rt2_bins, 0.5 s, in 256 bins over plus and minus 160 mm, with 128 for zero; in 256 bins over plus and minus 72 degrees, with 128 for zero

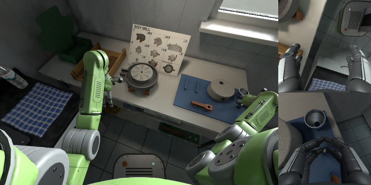R 464 -672 55, 42 -34 -84, -62 -78 0, 0, tips 19 -7 146, 18 7 146, -18 12 147, -18 -12 147. L 466 168 160, 0 0 -100, -100 -2 0, 126, tips 18 74 147, 18 -74 147, -18 -74 147, -18 74 147. Base. Camera 102 -2 754, 53 0 -85, 0 -100 0

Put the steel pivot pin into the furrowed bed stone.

0 142 151 182 128 128 131 255 128 128 128 128 128 128 128 128 128 128 128 128 128 128 128 128 128 128 0 128 128 128 128 128 128 128 128 128 128 128 128 128 128 128
